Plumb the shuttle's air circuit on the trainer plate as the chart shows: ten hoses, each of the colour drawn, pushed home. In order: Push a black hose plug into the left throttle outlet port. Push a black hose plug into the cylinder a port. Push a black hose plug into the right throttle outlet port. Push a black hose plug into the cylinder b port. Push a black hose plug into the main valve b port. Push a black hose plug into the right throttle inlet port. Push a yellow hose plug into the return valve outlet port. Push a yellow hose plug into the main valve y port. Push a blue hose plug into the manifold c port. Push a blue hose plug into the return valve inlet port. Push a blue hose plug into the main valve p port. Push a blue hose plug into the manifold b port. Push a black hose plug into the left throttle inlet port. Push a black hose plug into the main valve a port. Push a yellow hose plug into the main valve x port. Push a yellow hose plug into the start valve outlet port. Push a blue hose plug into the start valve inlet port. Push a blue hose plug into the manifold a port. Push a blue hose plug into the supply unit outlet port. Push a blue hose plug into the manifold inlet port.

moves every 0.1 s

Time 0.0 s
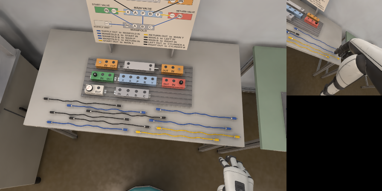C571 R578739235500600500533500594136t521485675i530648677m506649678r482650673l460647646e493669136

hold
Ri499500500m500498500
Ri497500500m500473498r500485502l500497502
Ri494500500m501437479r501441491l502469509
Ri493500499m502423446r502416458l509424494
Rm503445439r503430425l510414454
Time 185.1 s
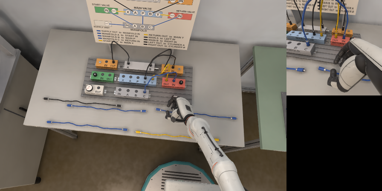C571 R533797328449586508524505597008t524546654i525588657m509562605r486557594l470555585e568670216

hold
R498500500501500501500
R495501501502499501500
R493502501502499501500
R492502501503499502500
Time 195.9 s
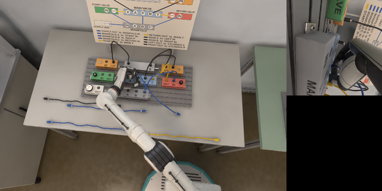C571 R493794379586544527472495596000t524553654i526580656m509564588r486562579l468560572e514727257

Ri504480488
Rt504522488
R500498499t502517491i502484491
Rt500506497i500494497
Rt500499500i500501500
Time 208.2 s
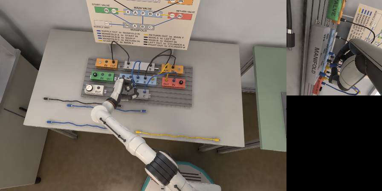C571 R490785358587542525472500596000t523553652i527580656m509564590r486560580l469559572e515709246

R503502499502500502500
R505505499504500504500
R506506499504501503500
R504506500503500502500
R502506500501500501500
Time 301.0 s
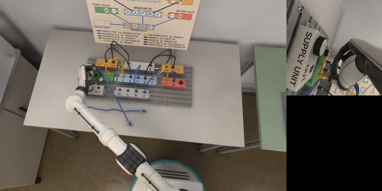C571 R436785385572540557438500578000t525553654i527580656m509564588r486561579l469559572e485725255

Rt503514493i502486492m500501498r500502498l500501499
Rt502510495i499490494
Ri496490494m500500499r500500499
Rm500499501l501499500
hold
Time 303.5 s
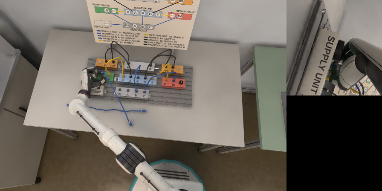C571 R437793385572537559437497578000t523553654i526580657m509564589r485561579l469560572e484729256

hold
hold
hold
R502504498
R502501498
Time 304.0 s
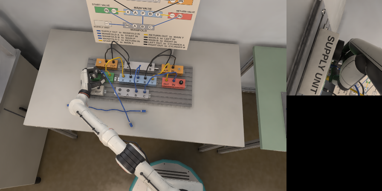C571 R437793385572537559437497578000t523553654i526580657m509564589r485561579l469560572e485729256

R501499499500500500500
R501497499
R501496499
Rt504520489i504480488
R500497499501500500500t503516492i503484491m500501499r500501499l500500499
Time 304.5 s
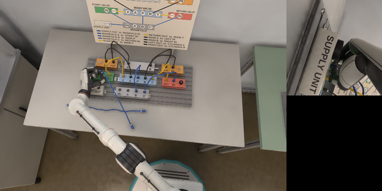C571 R437792385572537559437497578000t524553654i526580657m509564589r485561579l469560572e485728256

Rt503514493i503486492
Rt503517491i503484490
Rt503519490i504482489l501500501
Rt503521488i504480487m500499501r500499501
Rt504522487i505479486
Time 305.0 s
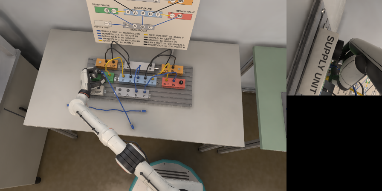C571 R437792386572537559437497578000t524553654i526580657m509564588r486561579l468560572e485729256

hold
Rt503522487
R501497498
hold
hold
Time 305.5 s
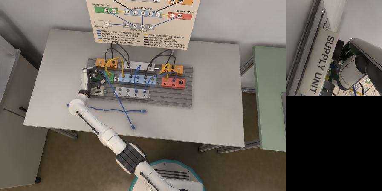C571 R437792385572537559437497578000t524553654i526580657m509564589r486561579l468560572e485728256

hold
hold
hold
hold
hold
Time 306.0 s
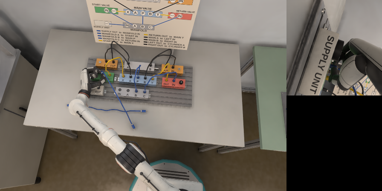C571 R437792385572537559437497578000t524553654i526580657m509564589r486561579l468560572e485728256

hold
hold
hold
hold
hold
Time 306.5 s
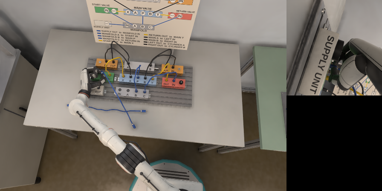C571 R437792385572537559437497578000t524553654i526580657m509564589r486561579l468560572e485728256

hold
hold
hold
hold
hold
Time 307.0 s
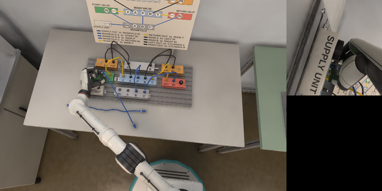C571 R437792385572537559437497578000t524553654i526580657m509564589r486561579l468560572e485728256

hold
hold
hold
hold
hold
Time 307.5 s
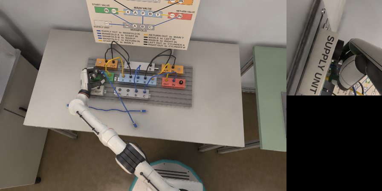C571 R437792385572537559437497578000t524553654i526580657m509564589r486561579l468560572e485728256

hold
Rt502518490i504483489
Rt500507497i501493497
Rt500499500i500501500
hold
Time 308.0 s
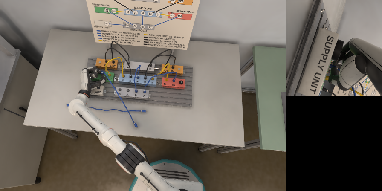C571 R437792385572537559437497578000t524552655i526580657m509564589r486561579l468560572e485728256

R501498499t500498500i500502500
Rt500497500i500503500
Rt500495500i499506500m500499502r500499501l500499501
Rt500494500m500499508r500496504l501498505
Rt500497500m500499508r500497509l501498504
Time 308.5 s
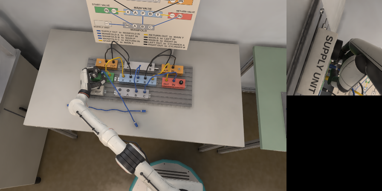C571 R437792385572537559437497578007t524546655i525587657m509563594r486558582l469558575e485728256

Rm500500509r500500507l501498508
R500498498m500500504r500499505l501499505
R494494493m500500503r500500503l500500504
R487488486500499500500m500500503r500500503l501500502
R484481480499496499500r500500503l501500502
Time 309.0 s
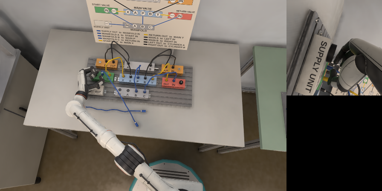C571 R433789382571537560436497577007t524546655i525587657m509562601r486558590l469556582e484727254

R488478479498493498500m499500503r500500503l501500502
R496477480497489498500m499500503l500500502
R503477481496485499500r500499502l500499502
R509475480495483500500m500500502
R513476479494482502500
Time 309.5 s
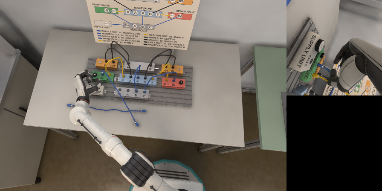C571 R431777372554539575418503557007t524546655i525588657m509562605r486557594l469555585e493703245

R514476477493481503500l501500500
R518477474490480505500
R520478471488479506500
R524482469487480505500
R526487468485481504500
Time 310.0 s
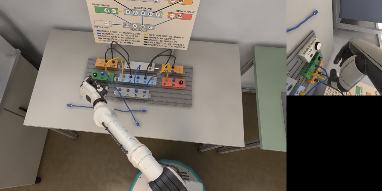C571 R439766357519556581402503520007t524546655i525588657m509562605r486557594l470556585e517680232

R526493470485483503500
R526499472486486502500
R528507471485487500500
R532510469482486498500
R536513466480485497500
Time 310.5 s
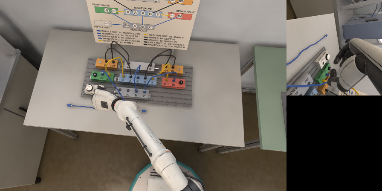C571 R451768339497576565401504490007t524546655i525588657m509562605r486557594l470556585e532673223

R539518464479485495500
R539523464477484494500
R539526466477484493500
R538528469478486493500
R535529472479487493500
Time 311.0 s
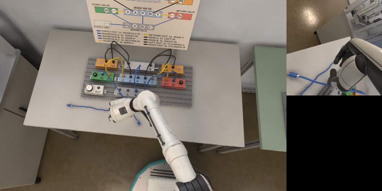C571 R471782318491595531408504460007t524546655i525588657m509562605r486557594l470556585e536673227

R529525477481489494500
R522520483485491496500
R516515488489494497500
R508507494
hold
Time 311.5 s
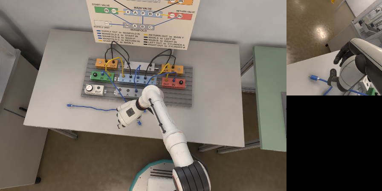C571 R479790311493599511414500449007t524546655i525588657m509562605r486557594l470556585e535677237

hold
hold
hold
hold
R501500499
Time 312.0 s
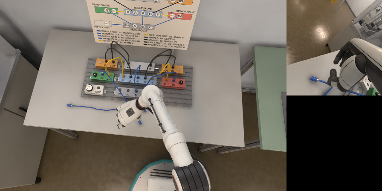C571 R479791311494599511414500449007t524546655i525588657m509562605r486557594l470556585e535678237

hold
R501500499
hold
hold
hold
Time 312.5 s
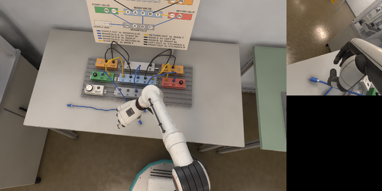C571 R479791311494599511414500449007t524546655i525588657m509562605r486557594l470556585e535678238

hold
hold
hold
hold
hold
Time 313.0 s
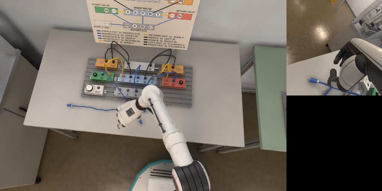C571 R479791311494599511414500449007t524546655i525588657m509562605r486557594l470556585e535678238

hold
hold
hold
hold
hold
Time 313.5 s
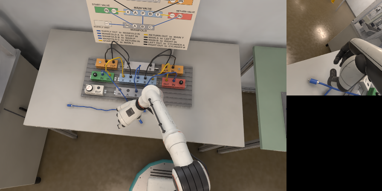C571 R479791311494599511414500449007t524546655i525588657m509562605r486557594l470556585e535678238

hold
hold
hold
hold
hold
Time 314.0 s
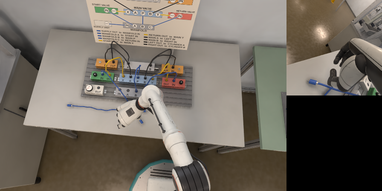C571 R479791311494599511414500449007t524546655i525588657m509562605r486557594l470556585e535678238

hold
hold
hold
hold
hold
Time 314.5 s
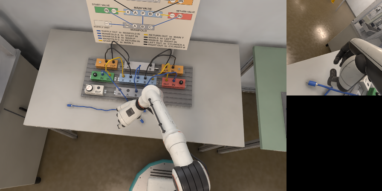C571 R479791311494599511414500449007t524546655i525588657m509562605r486557594l470556585e535678238

hold
hold
hold
hold
hold
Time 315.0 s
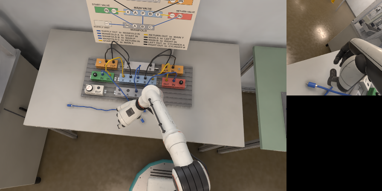C571 R479791311494599511414500449007t524546655i525588657m509562605r486557594l470556585e535678238

hold
hold
hold
hold
hold
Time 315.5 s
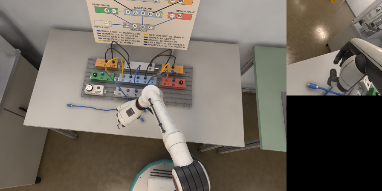C571 R479791311494599511414500449007t524546655i525588657m509562605r486557594l470556585e535678238

hold
hold
R503500499500499500500
R511506502497497498500
R520512506493495496500
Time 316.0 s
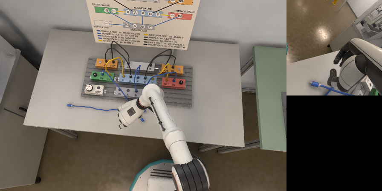C571 R482793311496600508416500447007t524546655i525588657m509562605r486557594l470556585e535679239

R527517509491493494500
R529520510490492493500
R525519508492493493500
R519517507494494494500
R510514504497496497500
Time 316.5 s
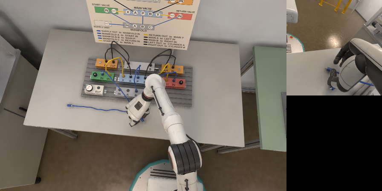C571 R495803315506600493423500436007t524546655i525588657m509562605r486557594l470556585e533689255

R504513502499498498500
R500511502
R498509502
R499505500
R500501499
